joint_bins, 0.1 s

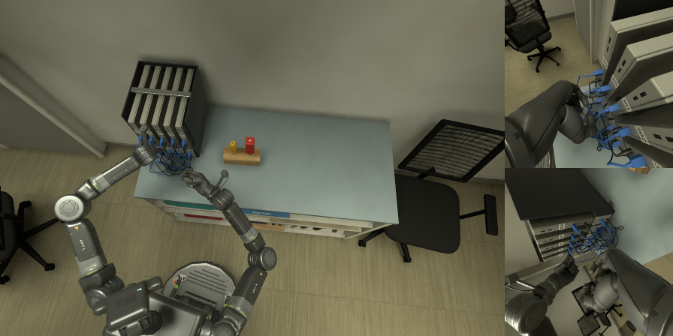R joints 74 11 -51 86 80 -47 126, 563 164 269, -9 96 25, 55 26 -79, 12, tips 17 28 107, 17 66 108, 6 43 74, -10 40 66, -22 39 59. L joints 128 39 -117 77 83 -87 151, 646 340 217, 52 -17 -84, 22 -92 32, 9, tips 17 -30 106, 18 -65 108, 6 -44 74, -10 -40 66, -21 -39 59. Torso joints 194. Base. Camera 295 -242 1354, 34 11 -93, 33 -95 1

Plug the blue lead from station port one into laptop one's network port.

128 128 128 128 128 128 128 32 128 128 128 128 128 128 128 128 128 128 128 128 128 128 128 137 140 127 155 122 127 126 21 128 128 128 128 128 128 128 128 128 128 128 128 128 128 128 128 128 128 128
